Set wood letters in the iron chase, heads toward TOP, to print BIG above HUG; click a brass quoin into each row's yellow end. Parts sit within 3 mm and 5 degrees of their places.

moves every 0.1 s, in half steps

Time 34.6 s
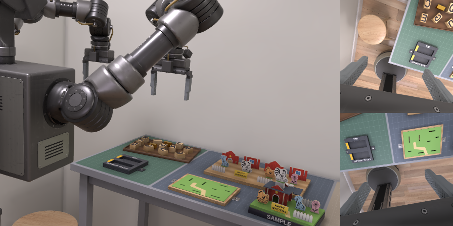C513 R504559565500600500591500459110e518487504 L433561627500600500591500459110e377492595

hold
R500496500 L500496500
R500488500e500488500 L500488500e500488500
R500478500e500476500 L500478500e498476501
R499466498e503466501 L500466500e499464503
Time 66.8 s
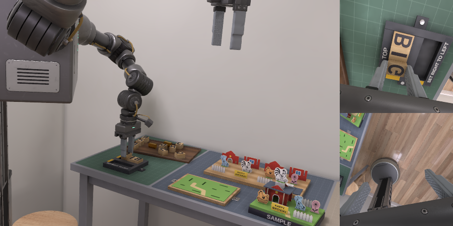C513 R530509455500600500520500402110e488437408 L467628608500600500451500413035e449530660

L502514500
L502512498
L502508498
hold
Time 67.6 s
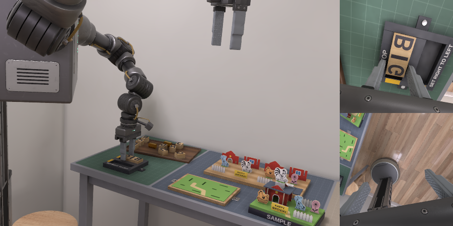C513 R530509455500600500520500402110e488437408 L467630608500600500451500413048e449532659

hold
L500496500
L500486500
L500474500
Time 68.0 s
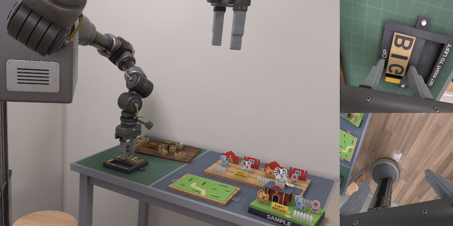C513 R530509455500600500520500402110e488437408 L467629608500600500451500413048e449531659

L508468506500496500500
L520466516500494500500
L537474533500490500500
L555484551500486500500e496468510
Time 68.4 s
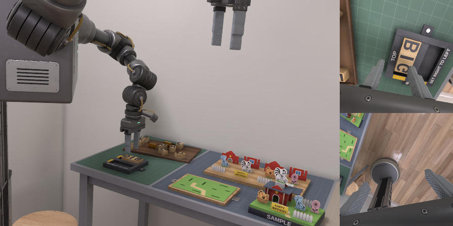C513 R530509455500600500520500402110e488437408 L473623613500600500456500410048e448527661

L573492568500480500500
L584498578500476500500
L590500580500476500500
L592500582500476500500
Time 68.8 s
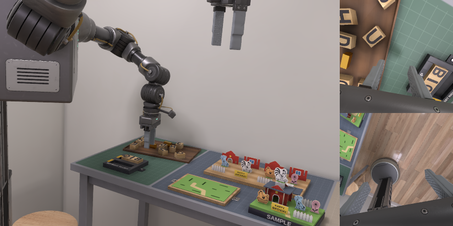C513 R530509455500600500520500402110e488437408 L490622628500600500471499404048e449522662

L590498582502476500500
L588500582502476500500
L578500572502478498500e540496479
L567500559500482498500
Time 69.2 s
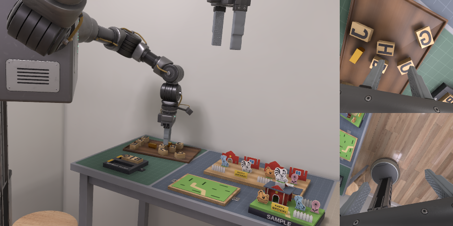C513 R530509455500600500520500402110e488437408 L507622644500600500487500401048e456522658

L545504541500488498500
L527510527502492500500
L512512512502496500500
L504510502
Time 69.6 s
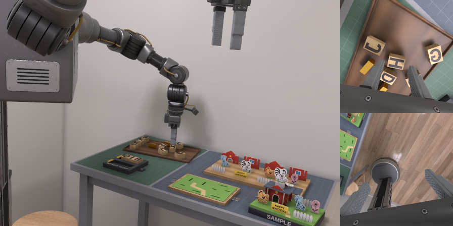C513 R530509455500600500520500402110e488437408 L512624649500600500492500400048e461523655

hold
hold
hold
L500506502
L500516502
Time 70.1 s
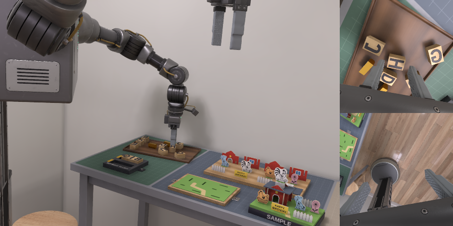C513 R530509455500600500520500402110e488437408 L513625649500600500492500400048e461523655

L498522500
L498524500
L500518500
L500512500
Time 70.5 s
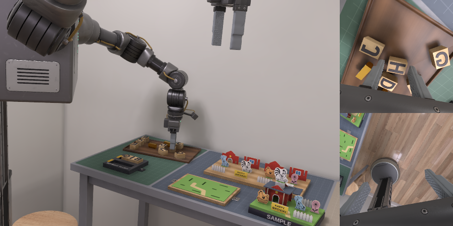C513 R530509455500600500520500402110e488437408 L512630649500600500492500400048e462526653

L500506498
hold
hold
L500500500500500500477
hold
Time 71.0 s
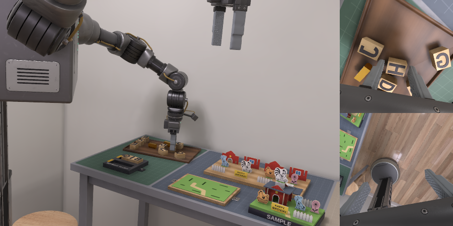C513 R530509455500600500520500402110e488437408 L512630649500600500492500400048e462527653

hold
hold
hold
hold
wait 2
